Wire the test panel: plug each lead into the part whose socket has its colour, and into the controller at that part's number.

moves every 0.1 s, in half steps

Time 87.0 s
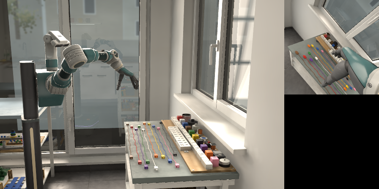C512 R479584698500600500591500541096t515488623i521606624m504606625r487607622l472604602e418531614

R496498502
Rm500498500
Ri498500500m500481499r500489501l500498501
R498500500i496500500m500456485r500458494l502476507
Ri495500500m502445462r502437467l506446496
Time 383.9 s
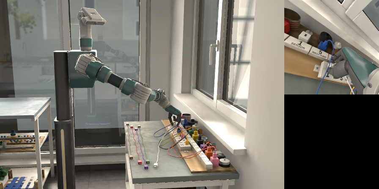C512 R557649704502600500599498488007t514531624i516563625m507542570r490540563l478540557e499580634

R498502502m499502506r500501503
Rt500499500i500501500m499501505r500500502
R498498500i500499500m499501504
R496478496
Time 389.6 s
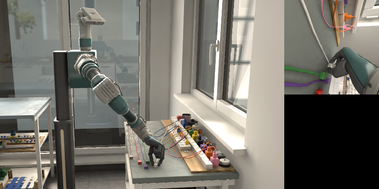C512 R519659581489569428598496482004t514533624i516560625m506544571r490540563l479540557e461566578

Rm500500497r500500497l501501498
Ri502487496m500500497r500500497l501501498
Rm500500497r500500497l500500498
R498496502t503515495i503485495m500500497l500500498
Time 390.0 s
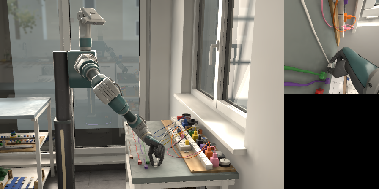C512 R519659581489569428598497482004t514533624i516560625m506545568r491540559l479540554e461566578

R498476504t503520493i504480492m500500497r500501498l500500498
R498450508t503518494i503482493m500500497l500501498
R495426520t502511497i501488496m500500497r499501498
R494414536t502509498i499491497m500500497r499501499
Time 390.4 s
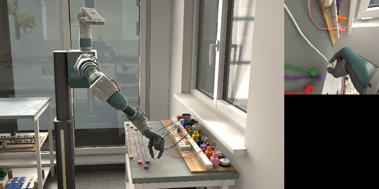C512 R519647584489569428598496482004t514533624i517560625m506545564r490541557l479541552e458563576

R493420558504498500500t502510497i500490496
R492430575510498499500t502513496i501488496r500502499
R493444589516498499500t502516495i502486495
R493456595520498499500t503518494i503484494e523496511
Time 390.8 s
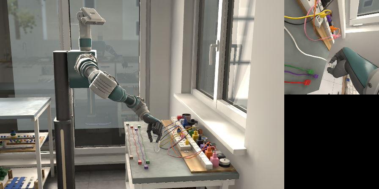C512 R518634601491575435599497483004t514533624i516560625m506545562r490543556l478541551e458559575

R493466599520496499500t503519493i503481493e529496510
R494472601522496499500t502513496i502488496
R496478600524496501500t502509497i502491497
R498480600524496501500t502509498
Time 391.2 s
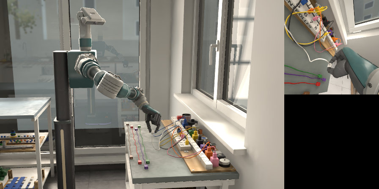C512 R517629623493585448599500486004t514533624i516560625m506545562r490543556l478541551e465560579

R500484602526496499500
R502486602528494498500e540508530
R504488602528494498500
R508490600528496498500
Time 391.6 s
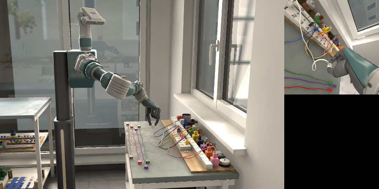C512 R519627645496594466599501489005t515533625i516560625m506545562r490543556l478541551e474563585

R510492600528496498500
R512492600528494498500
R514494599528494498500e534516538
R516496599528494498500e534514540
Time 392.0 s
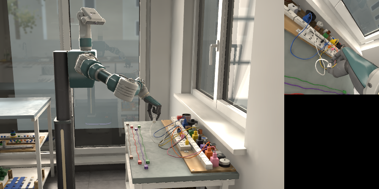C512 R522626667497599486600502493005t515533625i516560625m506545562r490543556l478541551e482568594

R520496599528496498500e532518542
R523498599530496498500t502511497i501490497e526522541
R527498597528494496500t501510497e524522541
R529500595528494496500t502511497e522522543
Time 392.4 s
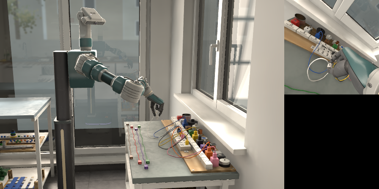C512 R528626689499600507600501497004t515533624i516560625m506545562r490543556l478541551e489572604

R533502594528496498500t502513496i502487496e523520545
R539502592526496499500t502515495i502485495
R543504590524496497500t502517494i502483494
R547506588524496497500t502519493i502481492
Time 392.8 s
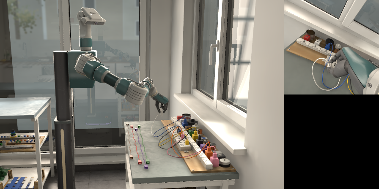C512 R537627709499597525600501500004t514534624i516560625m506545562r490543556l478541551e494577615

R553506585524496499500t503521492i504479491
R559508583522496499500
R566510576520496497500e517512559
R570514572516498497500e518506563
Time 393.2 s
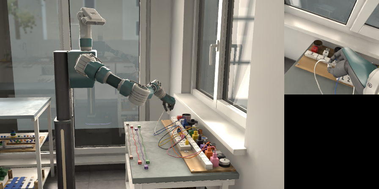C512 R548629725498592539600500503003t514534624i520559625m506545562r490543556l478541551e497581628

R578516566510498497500e518502573
R581518560e519496581
R581524548e515496581
R576532534500502498500t506520493e508498578
